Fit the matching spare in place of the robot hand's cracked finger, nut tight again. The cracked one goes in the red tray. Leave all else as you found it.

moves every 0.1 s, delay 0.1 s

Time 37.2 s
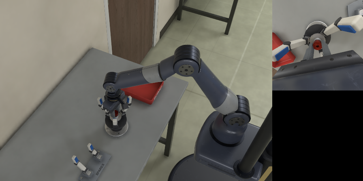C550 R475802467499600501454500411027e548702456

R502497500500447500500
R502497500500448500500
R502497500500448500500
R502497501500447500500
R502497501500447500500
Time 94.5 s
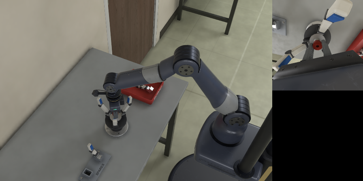C550 R475803467500600500487500599030e548702456

hold
R501500500500496500500
R501500500500477500500
R501499500500458500500
R501499501500449500500
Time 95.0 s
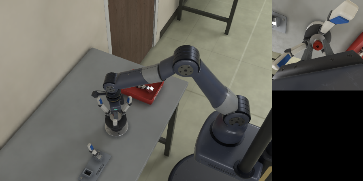C550 R475803466500600500472500596037e548703456

R501499501500448500500
R502499500500448500500
R502499500500448501500
R501499500500447501500
R501499501500447500500
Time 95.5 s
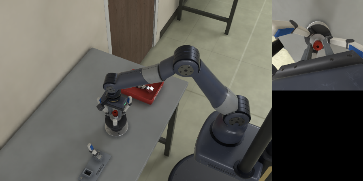C550 R475803466499600501405499530037e548702456

R501499501500448499500
R501499500500447500500
R501499500500448500500
R501499500500447500500
R501499500500447500500
